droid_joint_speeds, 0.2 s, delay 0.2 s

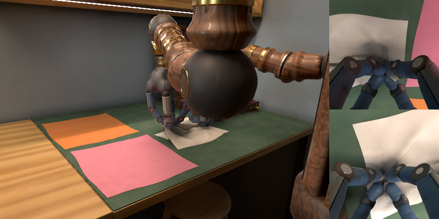R joints -19 2 2 99 5 -104 -36, 510 -80 16, -8 7 -99, 58 82 2, 15, tips 0 -18 175, 17 0 175, 0 17 174, -17 0 175. L joints 6 -6 -23 112 5 -106 -17, 457 79 53, -3 -12 -99, -82 57 -4, 5, tips 0 13 176, 10 1 174, 1 -11 174, -12 -2 175. Torso joints 528. Base. Camera -223 471 324, 85 -46 -28, -47 -88 3

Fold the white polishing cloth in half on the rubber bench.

[0.01, 0.01, 0.00, -0.01, -0.02, -0.02, -0.01, 0.97, 0.000, 0.007, 0.001, 0.000, 0.000, 0.000, 0.000, 0.000, 0.000, 0.000, 0.000, 0.000, 0.00, 0.00, 0.00, 0.00, 0.00, 0.00, 0.00, 1.00, 0.000, 0.000, 0.000, 0.000, 0.000, 0.000, 0.000, 0.000, 0.000, 0.000, 0.000, 0.000, 0.000, 0.000, 0.000, 0.00]
